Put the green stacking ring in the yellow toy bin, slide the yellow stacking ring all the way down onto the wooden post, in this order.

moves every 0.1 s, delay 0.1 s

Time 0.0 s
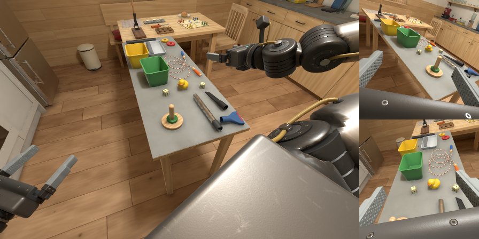C548 R539562389453529584587500549110e626511311 L422585299526507596597497474110e375613185

hold
R500501500
R500505501499500500500
R500513504497500500500e503513507
R500523506494500500500e505523512
R498533508492500500500e506533518
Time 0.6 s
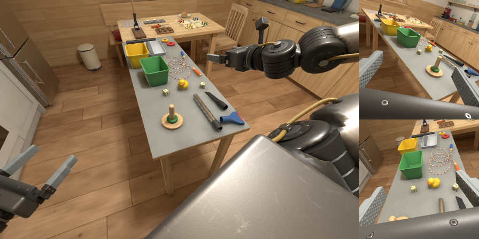C548 R539566391453532583587502549110e627515313 L422585299526507596597497474110e375613185

R494542508490500500500e504540524
R488550507488499500500e501548529
R481556506486497498500e495551534
R473559503485495497500e487553540
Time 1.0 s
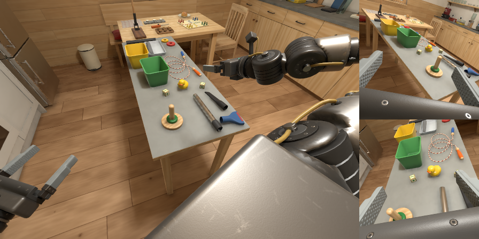C548 R535584393452544576587509549110e628532323 L422585299526507596597497474110e375613185

R466560500484494495500e479552543
R460557496485492493500e472550545
R456553492486491491500
R453546489487489490500
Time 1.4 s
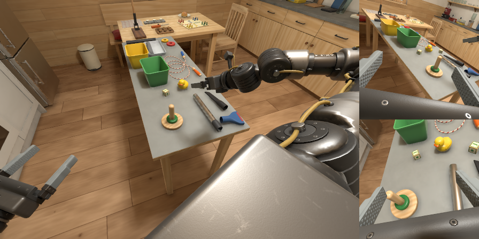C548 R523603393450559563583512555110e618551340 L422585299526507596597497474110e375613185

R454539488489489489500e453531543
R457531488492489488500e450522539
R461523489494490488500e449514535
R467517489496491488500e453511529
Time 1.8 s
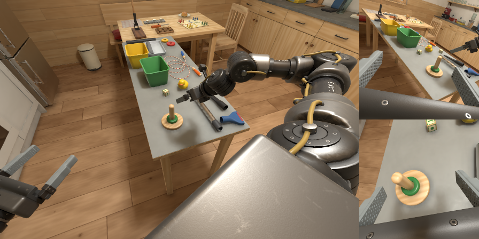C548 R506618389451573547576509565110e599561354 L422585299526507596597497474110e375613185

R473511491497492490500e458506522
R480507493499494491500e467502518
R487504496499496494500
R492501498500498496500
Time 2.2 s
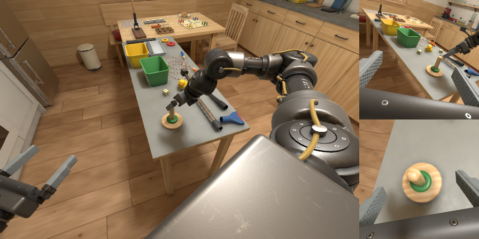C548 R496622385457581540569501572110e586563362 L422585299526507596597497474110e375613185

R497500499
hold
hold
hold
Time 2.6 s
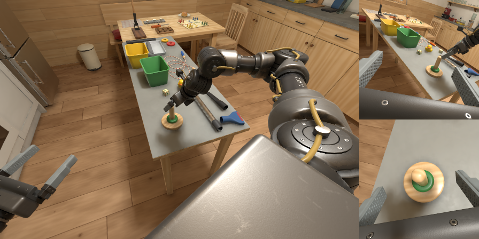C548 R495622385458582540569500572110e584563362 L422585299526507596597497474110e375613185

R500501500500500500495
R498508501
R497518503500500500484
R494532505
R492544506500500500490
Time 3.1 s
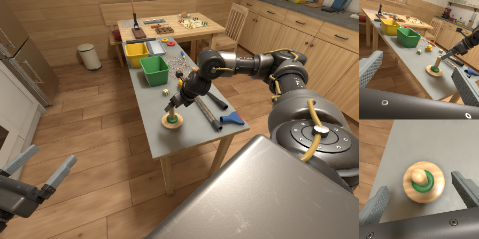C548 R494626386458582540569500572094e584566362 L422585299526507596597497474110e375613185

R491549507
R492547506500500500496
R494537505
R496528503500500500497
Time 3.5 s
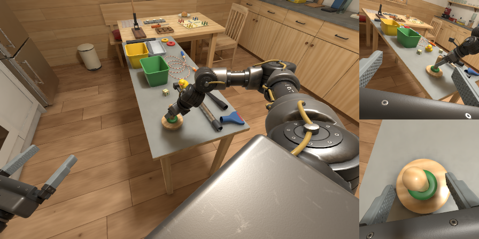C548 R491644388459582539569500572080e581575361 L422585299526507596597497474110e375613185

R497522502
R498518502
R499512501
hold
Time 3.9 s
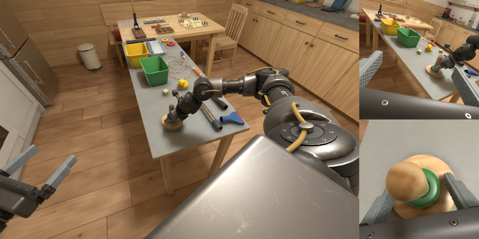C548 R490652389459582539569500572077e580579361 L422585299526507596597497474110e375613185

hold
R500499500501500500475
hold
hold
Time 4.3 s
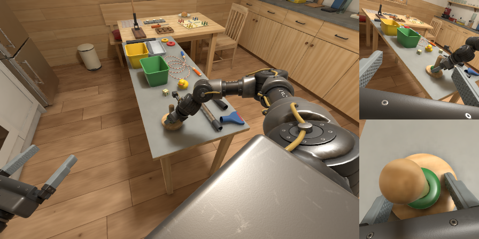C548 R490653390459582540569499572070e580579361 L422585299526507596597497474110e375613185

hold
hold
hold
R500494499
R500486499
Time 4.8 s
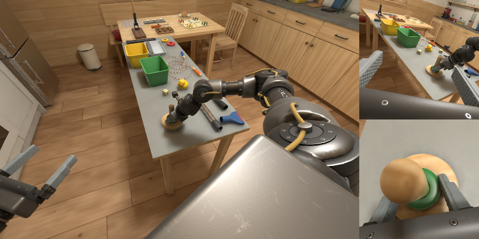C548 R490652389459582540569499572060e580579361 L422585299526507596597497474110e375613185

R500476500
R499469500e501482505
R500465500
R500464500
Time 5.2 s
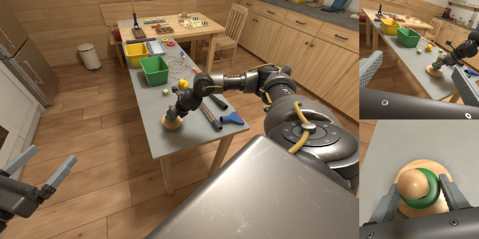C548 R490642389459582540569500572061e580573362 L422586299526507596597497474110e375613185

R500464500499500500500
R500464501
R500463501
R500464500
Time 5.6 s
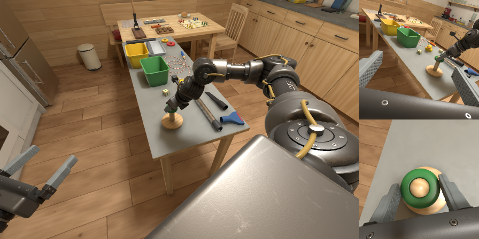C548 R490628389458582539569500572060e580567363 L422586299526507596597497474110e375613185

R499462500
R499463500
R499469500
R500478500e497484502
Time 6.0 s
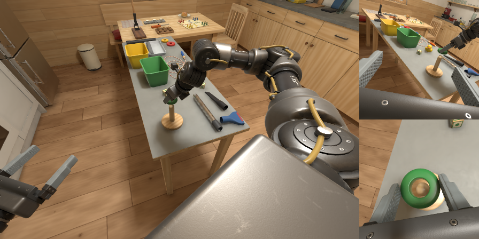C548 R490614389458582539569500572060e579561365 L422586299526507596597497474110e375613185

R500489500e501488502
hold
hold
hold
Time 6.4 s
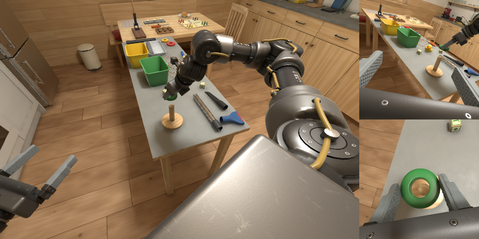C548 R490612389458582539569500572060e579557365 L422585299526507596597497474110e375613185

hold
B501500504
B505500514
B511500530
L498501500 B516501546
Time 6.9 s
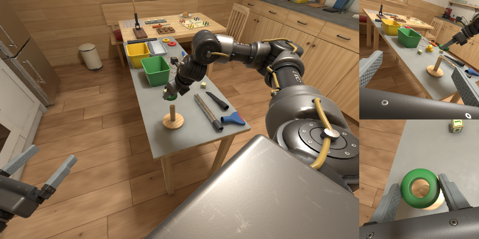C548 R489611390458582539569500572060e575557367 L422585299526507596597497474110e374613184

R496501501 L496501500 B521501558
B524501567
R498499500 B526502572
R499499499 B527502577
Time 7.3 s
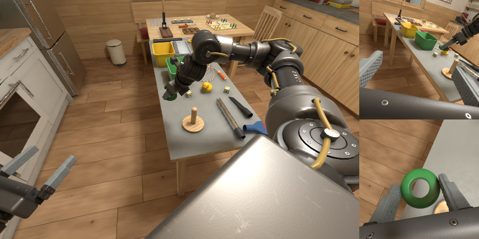C548 R489612389459582539569500572060e573557368 L422585299526507596597497474110e375612182

B527502573
B525502567
B522501559
B517501547
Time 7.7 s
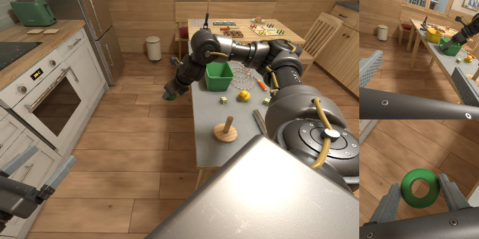C548 R489612389459582539569500572060e578557365 L422585299526507596597497474110e375612184

R503499500 B511501532
B506500517
R504499499 L503499499 B504500504
B506500496
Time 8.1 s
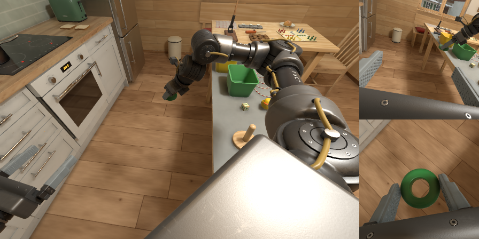C548 R489612390459582539569500572060e578557365 L422585299526507596597497474110e375612185

L501500501 B511500492
L499501502 B517500488
B522500485
B528500481
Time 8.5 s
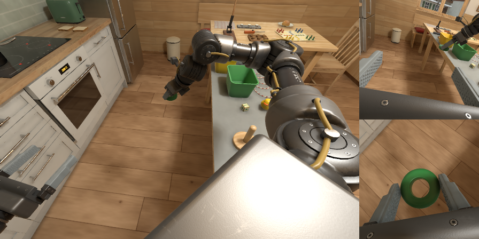C548 R490611390459582539569500572060e578557366 L422585299526507596597497474110e374613187

B534500477
R501500501 B538499474
B543499471
R501500501 L500500501 B548499469
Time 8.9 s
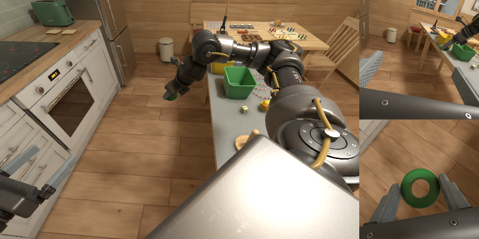C548 R490611390459582539569500572060e579557366 L422585299526507596597497474110e373613189

B553499467
B557498463
B560498460
B563498459
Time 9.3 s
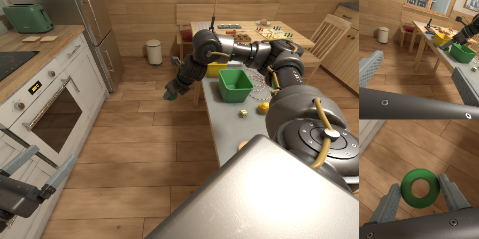C548 R490611390459582539569500572060e579557367 L422585299526507596597497474110e373613190

B567497458
B570497455
R500501501 B572497454
B574497454
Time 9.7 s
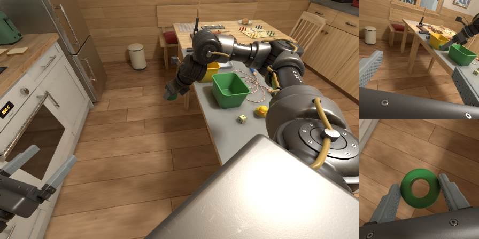C548 R490611390459582539569500572060e579557367 L422585299526507596597497474110e372613191

B576496452
B577496451
L501500501 B579496451
B579496451
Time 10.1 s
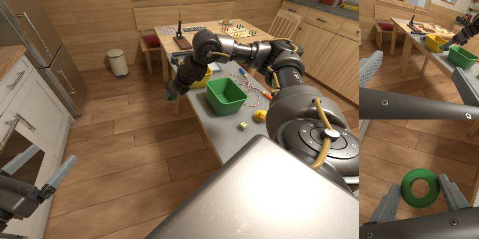C548 R490611390459582539569500572060e579557367 L422585299526507596597497474110e372613191

B578496451
B578496451
B577496452
B575496453
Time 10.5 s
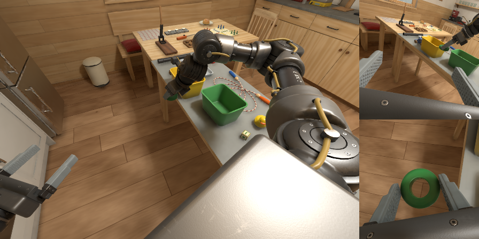C548 R490611389459582539569500572060e579557367 L422585299526507596597497474110e372613191

B574497454
B573497456
B570497456
B566497457
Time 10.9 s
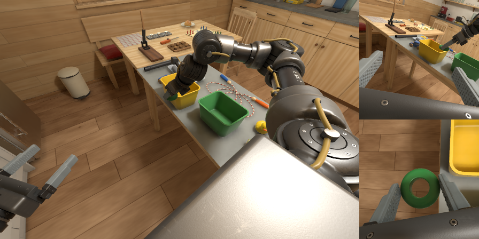C548 R490611389459582539569500572060e579557367 L422585299526507596597497474110e372613190

B563497460
B561497462
R500500500 B556498466
B552498469
